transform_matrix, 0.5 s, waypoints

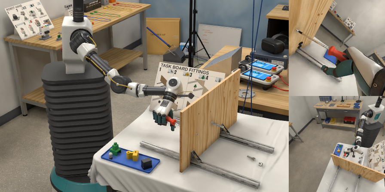R 413 -672 868, -16 -18 -97, -58 -78 24, 0, tips 53 18 120, 18 27 90, 6 34 67, -10 34 62, -24 37 53. Base. Camera 180 -2319 1853, 8 90 -44, 99 -11 -3
matrix: 0.803 -0.575 -0.155 0.413 -0.595 -0.782 -0.185 -0.672 -0.015 0.241 -0.970 0.868; gripper: 0.000; thumb: 0.053 0.018 0.120; index: 0.018 0.027 0.090; middle: 0.006 0.034 0.067; ring: -0.010 0.034 0.062; little: -0.024 0.037 0.053
base: 0.000 0.000 0.000

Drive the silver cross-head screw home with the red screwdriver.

matrix: 0.750 -0.661 0.026 0.426 -0.662 -0.749 0.042 -0.660 -0.008 -0.049 -0.999 0.866; thumb: 0.052 0.018 0.120; index: 0.018 0.026 0.090; middle: 0.006 0.036 0.065; ring: -0.009 0.038 0.059; little: -0.023 0.038 0.053
